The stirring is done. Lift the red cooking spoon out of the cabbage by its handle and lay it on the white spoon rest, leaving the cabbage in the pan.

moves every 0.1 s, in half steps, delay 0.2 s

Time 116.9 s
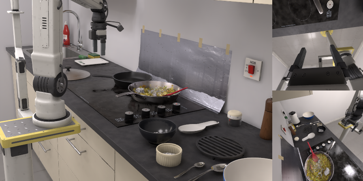C518 R463570605500600500551500414068

hold
R506502501500502498500
R517506504499506494500
R533512509501514488500
R552520513500522482496
R564526516500528478500
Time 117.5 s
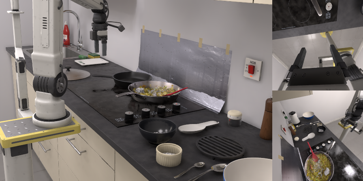C518 R467571606505600500547498412068

R570526517502530476500
R570526517502530476500
R570526517502530476496
R570526515499530474500
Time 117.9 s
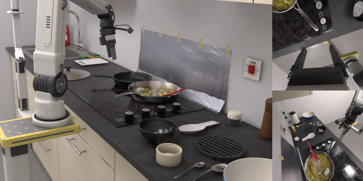C518 R481577610521598498526492404064

R572526515499530474500
R570526517501530474500
R570524517501530474496
R570524515500530476500
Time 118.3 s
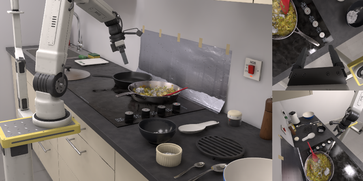C518 R497582613538592491502490401060

R570526515500530476500
R568526515501530474500
R568524513501530474496
R568524513502530476500
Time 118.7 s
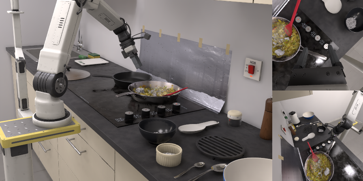C518 R512588616551584481478492403056

R568524513502530476500
R568524515499530474500
R566524516499530474496
R566526514502530476500
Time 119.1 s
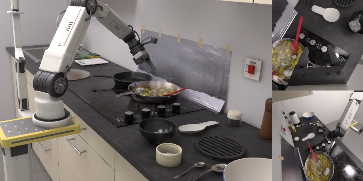C518 R526593619560574469455498411052

R568524513502530476500
R568524515500530476500
R566524516500530476497
R562524514500528476500
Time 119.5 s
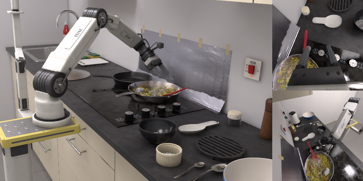C518 R541598622563563455437508423048

R555520513500524478500
R547518511500520482500
R535512507501516486500
R522508504501510490500
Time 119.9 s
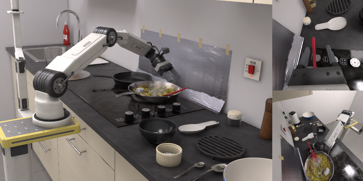C518 R553603625563553442425519436045

R512502503
R504500502500502498500
hold
hold
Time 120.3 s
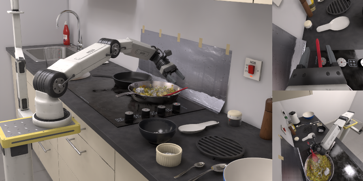C518 R556604625562550439423522440045

R504508498
R510520495
R521536490498498500500
R527544485498498498500
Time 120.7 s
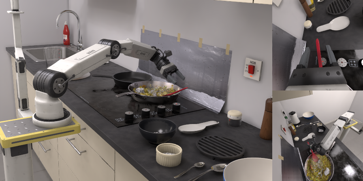C518 R557606625562550439423523440045

R523538486
R515524492
R508512497
hold
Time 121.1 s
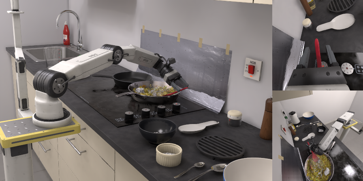C518 R561613622563549439424523439045

hold
R500498500500500500460
R500500500500500500460
R500500500500500500466
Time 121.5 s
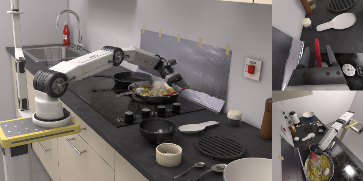C518 R562614622563549439424523439034

hold
hold
hold
hold
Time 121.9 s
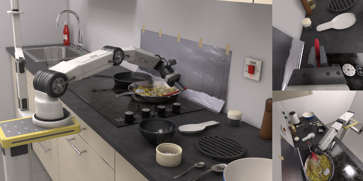C518 R562614622563549439424523439012

hold
hold
hold
hold
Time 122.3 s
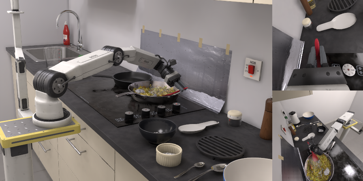C518 R562614622563549439424523439011

hold
hold
R500490498
R502478498
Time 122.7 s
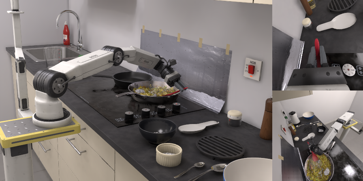C518 R562614622563549439424523439011

R506460497500496500500
R510444499500488500500
R516436502500480500500
R519440506500474500500
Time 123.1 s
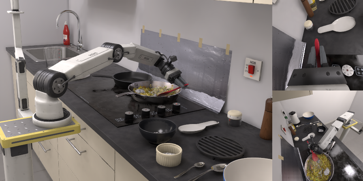C518 R563606622565548442426523436011

R515454507500476500500
R509472505500484500500
R504488502
hold
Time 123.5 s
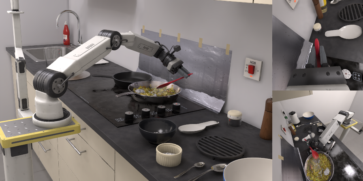C518 R566596623574548453437522425011

hold
hold
R506502497500494504500
R513504493501486506500
R521506484501478508500
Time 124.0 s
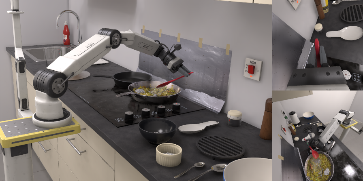C518 R567596623574549454439522424011

R528510479499472512500
R532510477499468514500
R532512477500466516500
R530512477502464516500
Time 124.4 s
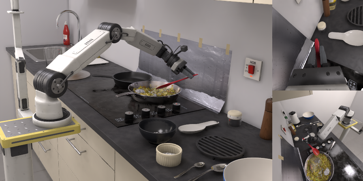C518 R572598619578555469453517413011

R530514477501466514500
R530516477499466514500
R530520477499466514500
R530522477499466514500
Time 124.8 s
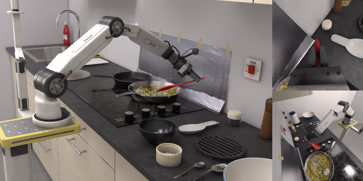C518 R579601614577563489475513404011

R530528477499466514500
R528530477499468514500
R524532478499468514500
R522530480499470512500
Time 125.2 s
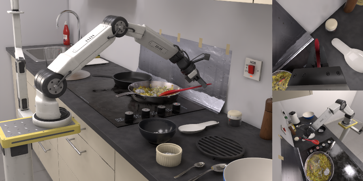C518 R585606609570571507498512401011

R522530482499474510500
R521530484499476510500
R520532482499474510500
R518536482499474510500
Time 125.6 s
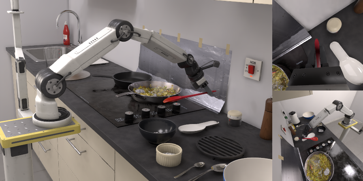C518 R590613605562576520517512402011

R520540480499472512500
R522544480499470514500
R524548478501466514500
R524548478501466512500
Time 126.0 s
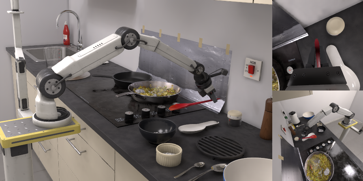C518 R594621600549581531535514407011

R524544478499470512500
R517532484499478508500
R509520489500486504500
R504508496500494502500
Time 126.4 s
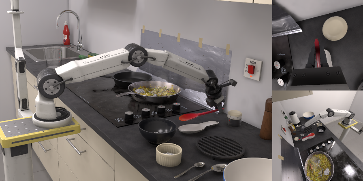C518 R599630596535585540553518417011

hold
R500500500
hold
R500502500
R500510500498500502500
R500518500496500502500
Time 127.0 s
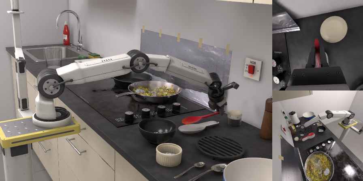C518 R599632595533585541555518418011

R500530500496500500500
R500536502496500500500
R500532502496500502500
R500518500
